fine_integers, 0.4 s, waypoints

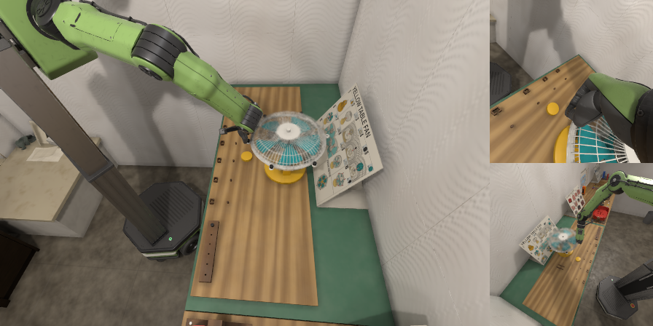R 321 -526 199, 1 -5 -100, 63 77 -3, 0, tips 18 44 121, 17 52 124, 6 45 63, -10 43 56. Base. Camera -119 -984 887, 41 45 -79, 67 -74 -7
32124,-52575,19904,10479,29298,-738,0,1807,4397,12077,1717,5214,12361,645,4507,6253,-1005,4275,5596,0,0,0

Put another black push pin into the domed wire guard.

31994,-52781,20105,10401,29668,-118,0,1504,3116,12387,1515,6227,12474,645,4404,7180,-1003,3955,6324,-4,0,2
